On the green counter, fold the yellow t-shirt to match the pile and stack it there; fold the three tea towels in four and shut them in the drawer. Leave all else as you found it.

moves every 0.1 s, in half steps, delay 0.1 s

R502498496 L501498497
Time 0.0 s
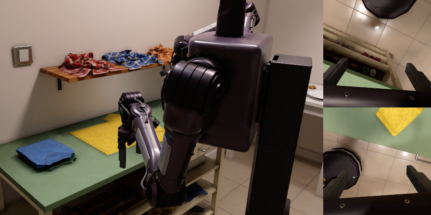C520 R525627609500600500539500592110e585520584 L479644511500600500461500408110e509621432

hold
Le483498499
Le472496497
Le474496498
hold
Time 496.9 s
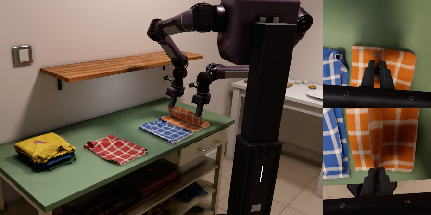C520 R558662676492600505567502574007e641591661 L522662711484598514568500574009e498544656

R482528480502502499500 L486524483510502493500
R486530483502502499500 L486528483508502495500
R487530484502500499500 L488528486507500493500
R488530486503500498500 L490528485507500493500
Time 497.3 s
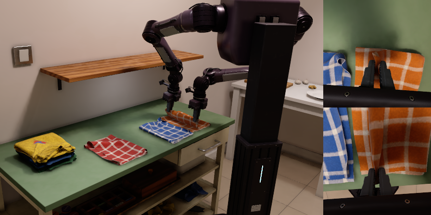C520 R554668672494600506568500573007e637590661 L518668708490597520569492572009e493546651

R491528487 L492526488508502495500
R492522488503500501500 L493522490507502496500
R496514493502500499500 L496512493506500494500
R499506496502500499500 L499504496
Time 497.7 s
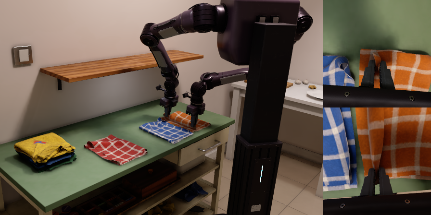C520 R551675669495600508568497573007e634589660 L516674705495597525569485571009e491549647

L501500497502500499500
hold
hold
R503500498498500501496 L503498498500500500507
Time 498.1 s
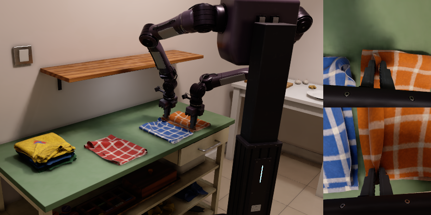C520 R551676669496600509568497573007e633589660 L515675705496596527568483571009e490550645

R503502498498500501505 L503500498500500500510
R502502499498500501500 L502500499500500500503
R502502499498500504500 L503500501
Re494492513
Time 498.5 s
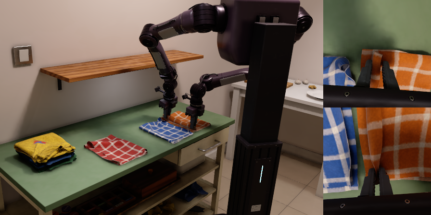C520 R551676669495600507568498573007e633589660 L515675705497596526568483571019e490550645

Re487486520 L503498498
R503498501500500500506e486484519 L502498496500500500505
Re491490511
R501500497498500501500
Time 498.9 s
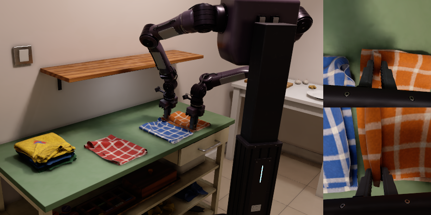C520 R551677669494600507568499573018e632587663 L516675705497596526568483571013e490550645

R499502496497500502500 L499500496
R498500494496500505500 L498500494499500503500
R496500491 L493500490
R492500488497500502500 L492498488
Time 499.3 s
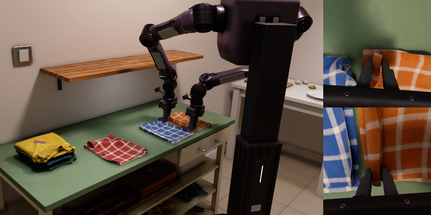C520 R550677668492600505568502573018e632587664 L515675704496596526568483571018e490550645

R488500486495498503500 L490498485498500501500
R490500485 L490498485
R491500487498500504500 L488500486498500501500
R492500488496500505500 L490500488499500503500
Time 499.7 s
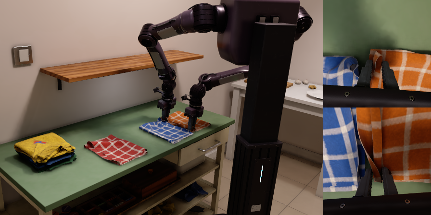C520 R548677666491600502568505574018e631587663 L513676701496597525569485571018e489549644

R496500491 L493498490
R497494492498500504500 L500494493497498502500
R501478497 L503480493493498504500
R506460501498500501500 L507462496493500507500
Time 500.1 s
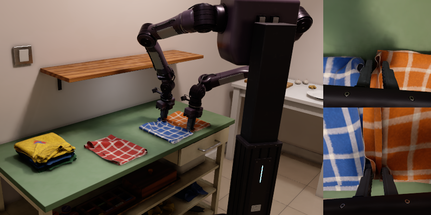C520 R546677664488599500567508573018e631587662 L511675699494597524568487572018e488549643

R507442503498500501500 L510446493491500508500e496466512
R508432504498500501500 L511438491491498508503
R508440504 L509444492492498510500
R507456503 L507458493491498508500
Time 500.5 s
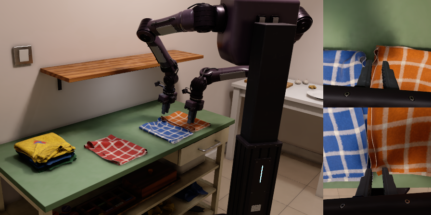C520 R547665665487599499567510573018e634588663 L512665698488598518568495573018e487543645

R503476501 L504478495
R502492499500500500500
hold
hold
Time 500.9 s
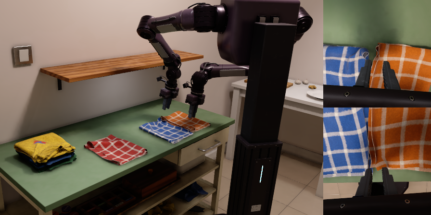C520 R547660666487599499567510573018e634589662 L513660697485598514568500573021e487540646

hold
hold
B499501500
B495505500
B488513499
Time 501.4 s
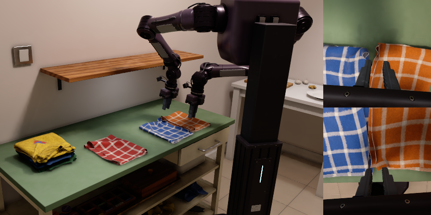C520 R547660665487599498567510573018e634589662 L513660697485598514568500573021e487540646

R499498496 B479521498
B472529498
B466535497
R499498496500500500500 B461540497
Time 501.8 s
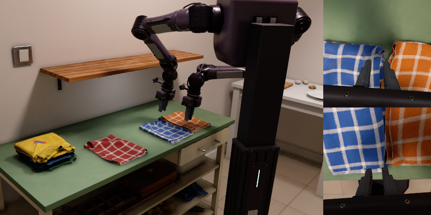C520 R540660653486599498568510573018e628589652 L506659686485598514568500573021e481540636

B457544497
B455546496
B456546496
B457544496
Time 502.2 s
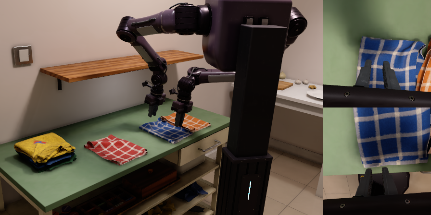C520 R526660631487599498568510572018e615589629 L492660663485598514569500572021e467540615

B460541497
B464536497
B470531497
B477524498
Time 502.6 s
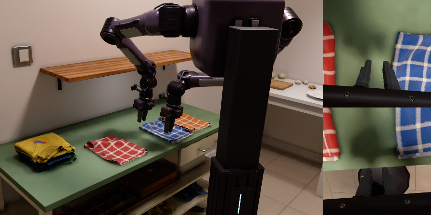C520 R513660611487599499569510571018e602589608 L480660643485598515570500572021e454540595

B485516499
B493507499
hold
hold
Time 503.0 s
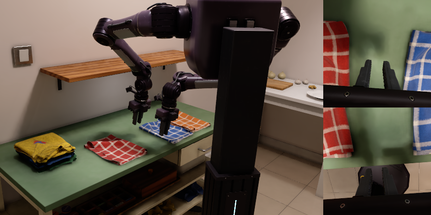C520 R509660604487599499570510571018e596589599 L475660637486598515570500571021e449541587

hold
hold
hold
L499498496
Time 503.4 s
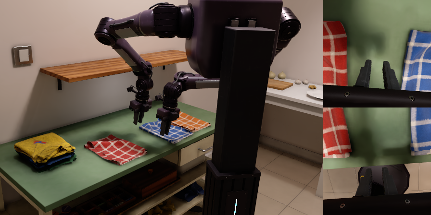C520 R510660605486599499569511571018e597589599 L476660638485598514570500571021e449540587

hold
hold
hold
R511498505507486500503 L503498501
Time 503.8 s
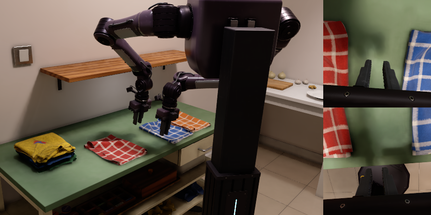C520 R510660605486599499569511571018e596589599 L476660638485598514570500571021e449540587

R519498511514472500504 L503498501502500499503
R532496520517466501500 L505498504
R544496531517466501505 L505500508500500500505
R557496539516468502500 L509500513500498500500
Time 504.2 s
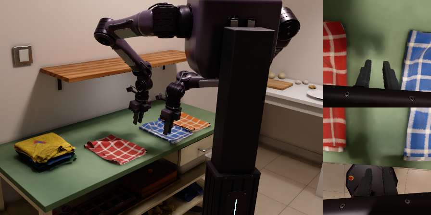C520 R514659608486599506553502585023e601588602 L476660639486598515570499571022e449541587

R565496544516468502500 L511500517
R569496546517466501500 L509500518
R570496548517466501500 L509500518502500499504
R569496546516468502500 L510500519
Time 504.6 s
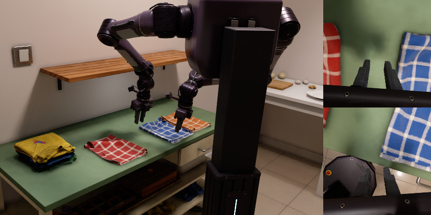C520 R528659619482597515530491595023e616584610 L478660643486598515570499572030e451542589

R566496543516468502503e574458535 L512500521
R562498540517468501500 L513500523
R559500538517470501504 L511500524502500499504
R557502536517474501500 L511500524
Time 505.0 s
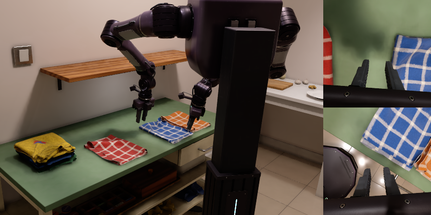C520 R542658628477595522506479598023e633576617 L480661648487598515569498572034e454543592

R560506537519476500500 L511500524
R561510539518476498500 L513500523
R562512540516476499500 L511502524502498499503
R564514539517476501500e548460500 L510502522
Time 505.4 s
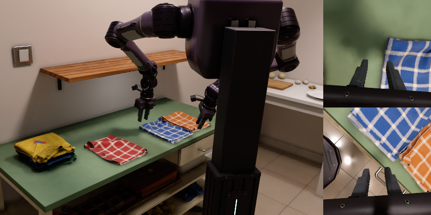C520 R555660637473592529488467593027e646568619 L482661654487598516569497572037e458544595

R566516538519476500503e544462497 L509500521
R563518538519476500500 L509500518
R560518537519476500500 L508500516502500499504
R556518535519476500500 L507500514
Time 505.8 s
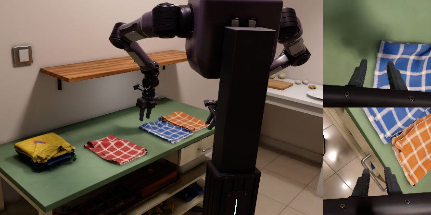C520 R569664646468588536471455584027e656560618 L484662659487598516569497572041e461546598

R551516531519476500500 L505500511
R546516527519476500500 L503500508
R540514524516476499500 L503498505502498499503
R531510518516476499500 L501498502
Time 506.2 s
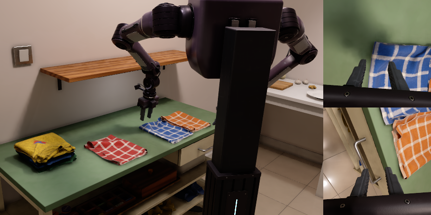C520 R580668653461582541456444570030e662557615 L485662661488598517569496573044e464546599

R523506516519476500500
R514506507516478499500
R505502504512484500500
R502498499507492500500
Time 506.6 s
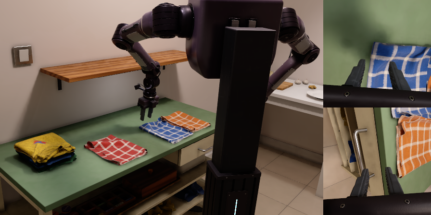C520 R585670656454578543445437555030e663556614 L486662662488598517568495573044e464547599

hold
hold
hold
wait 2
R497500499 L498498497
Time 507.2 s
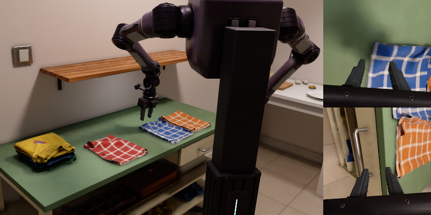C520 R585670656453577544444436552030e664556614 L486662662488598517568495573044e464547599

R496498501
R496498498
R499498498
hold
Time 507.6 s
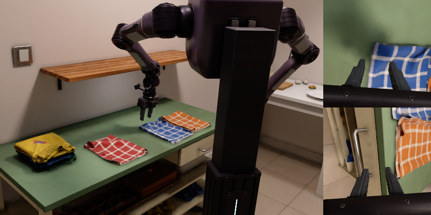C520 R584670656453577544444436552030e663557614 L485662662488598517568495573044e464547599

L499498498
R501502497
R499510498e494508509 Le502502503
R499516498e494516509 L501496497e498506504
R502522499e498524504 Le493512500
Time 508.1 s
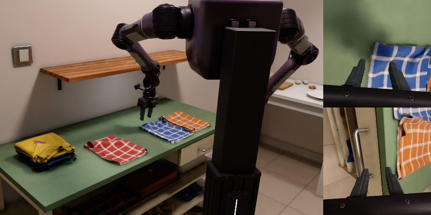C520 R584671656453577544444436552030e663557614 L485662662488598517568495573044e464546600

R501528497e498530501 Le493514500
R501534497e498536501 L498498497e493516500
R499536498e498538501 Le492518498
R499536498e498540501 Le492520498
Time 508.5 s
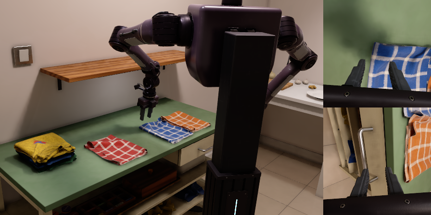C520 R585679656453577544444436552030e663564615 L485662662488598517568495573044e461549599

R499536498e498540501 Le493520500
R501536497e499538503 Le494520499
R501532497e498536504 L501500497e496520501
R501528497e498530501 Le497518499
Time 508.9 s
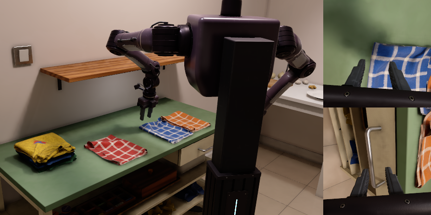C520 R584687656453577544444436552030e663572615 L485662662488598517568495573044e458553598

R499524498e497526502 Le498514501
R499518498e497520502
R499510498e498514501
hold
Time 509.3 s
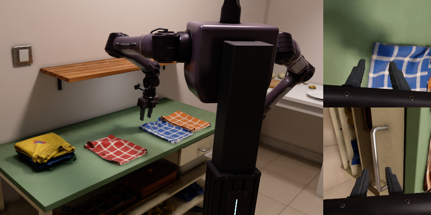C520 R584692657453577544444436552030e663578615 L485662662488598517568495573044e457556597

hold
hold
hold
R496506501
R490514507500498500500
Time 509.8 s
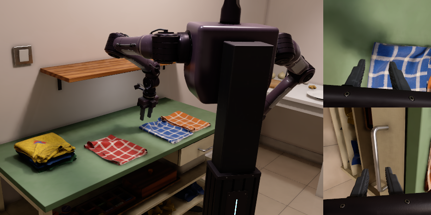C520 R584692656453577544444436552030e663579615 L485662662488598517568495573044e456556597

R484524513
R478532517
R479534519
R478532517
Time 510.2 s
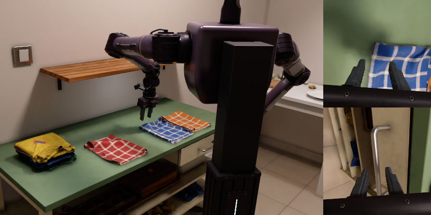C520 R581697659453577543444436552030e658583616 L485662662488598517568495573044e456556597

R483526514
R488518508
R495508503
hold
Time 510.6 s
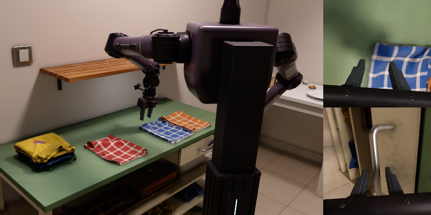C520 R577704663453577543444436552030e652588617 L485662662488598517568495573044e456556597

hold
R501498497500500500484
hold
hold
hold
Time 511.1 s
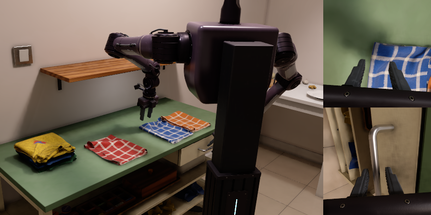C520 R577704663453577543444436552027e651588617 L485662662488598517568495573044e456556597

R502498499500500500486
hold
hold
hold
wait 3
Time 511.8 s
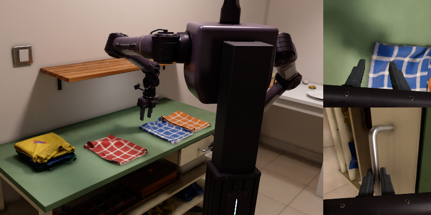C520 R577704663453577543444436552012e651588617 L485662662488598517568495573044e456556597

hold
R503498498
R506498494
R509498492
R513498487
R520498482 L501498497
R522498478
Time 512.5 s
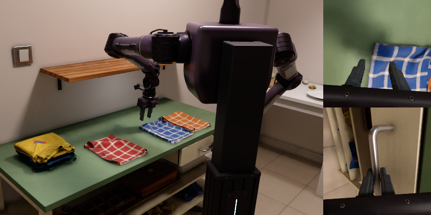C520 R578704662453577543444436552012e652588617 L485662662488598517568495573044e456556597

R527498475
R533498471
R539498465e521490491
R544498461
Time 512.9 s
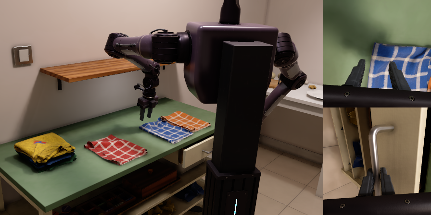C520 R583704657453577543444436552012e656587615 L485662662488598517568495573044e456556597

R546498458
R550498455
R551498454
R553498453
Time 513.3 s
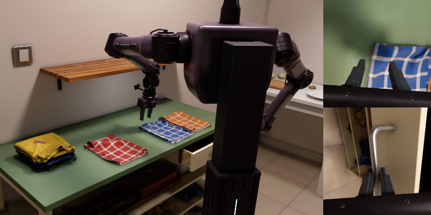C520 R592704649452577543444436552012e662584611 L485662662488598517568495573044e456556597

R553500453
R553500453e530492469
R551500454
R548500456
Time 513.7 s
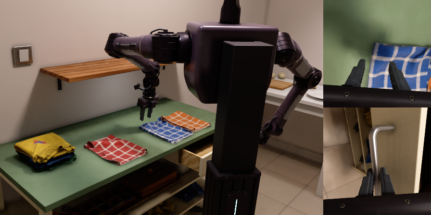C520 R603704639452576544444435552012e669583605 L485662662488598517568495573044e456556597

R546498460
R542498463
R538498468
R532500472
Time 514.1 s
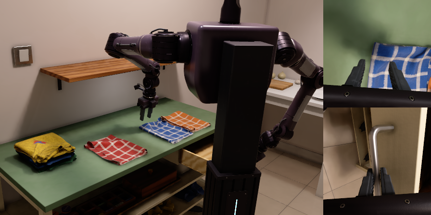C520 R612704630452576543444435551012e673581600 L485662662488598517568495573044e457556597

R526500478
R521500484
hold
R508500495
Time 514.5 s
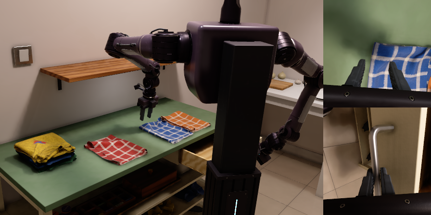C520 R617704626452576543444435551012e675580598 L485662662488598517568495573044e457556597

hold
hold
R510500493500500500504
R515500490
R521500484
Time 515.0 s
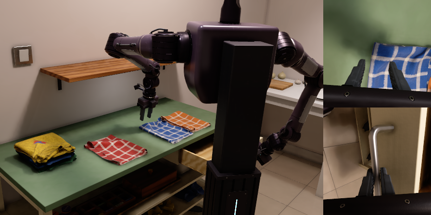C520 R617704625452576544444435551012e675580598 L485662662488598517568495573044e457556597

R524500482e511496483
R526500478
R528500477
R528500477
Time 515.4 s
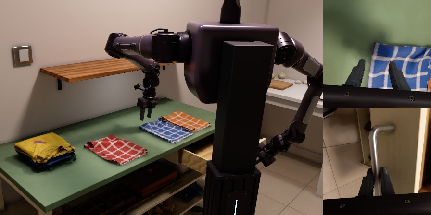C520 R621704622452576544444435551012e677579595 L485662662488598517568495573044e457556597

R526500478
R526500478
R528500477
R528500477
